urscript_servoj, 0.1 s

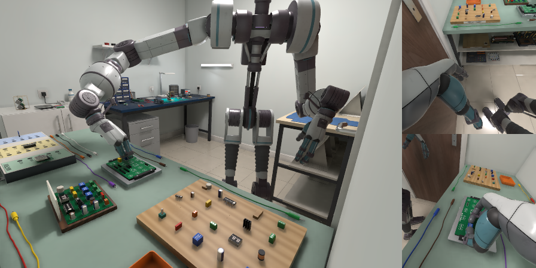R joints 5 76 -25 87 119 -58 -61, 424 -539 37, -28 18 -94, 65 76 -5, 5, tips 24 40 133, 27 74 135, 9 56 78. L joints -22 19 5 139 38 -91 10, 256 187 50, -40 -26 -88, -91 25 34, 119, tips 21 14 152, 30 -130 154, 6 -130 154. Torso joints 569. Base. Camera 1132 -182 376, -95 -8 -31, -9 100 2
servoj([0.0937, 1.3205, -0.4326, 1.5245, 2.0826, -1.0198, -1.0598]) # right
rq_move(245) # right
set_thumb([0.024, 0.040, 0.133]) # right
set_index([0.027, 0.074, 0.135]) # right
set_middle([0.009, 0.056, 0.078]) # right
servoj([-0.3759, 0.3261, 0.0808, 2.4183, 0.6552, -1.5916, 0.1701]) # left
rq_move(0) # left
set_thumb([0.021, 0.014, 0.152]) # left
set_index([0.030, -0.130, 0.154]) # left
set_middle([0.006, -0.130, 0.154]) # left
set_torso([0.569])
set_base([0.000, 0.000, 0.0000])

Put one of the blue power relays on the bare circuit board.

servoj([0.0879, 1.3232, -0.4306, 1.5264, 2.0873, -1.0169, -1.0627]) # right
rq_move(255) # right
set_thumb([0.026, 0.051, 0.128]) # right
set_index([0.028, 0.064, 0.130]) # right
set_thumb([0.021, 0.013, 0.152]) # left
set_base([0.000, 0.000, -0.0001])
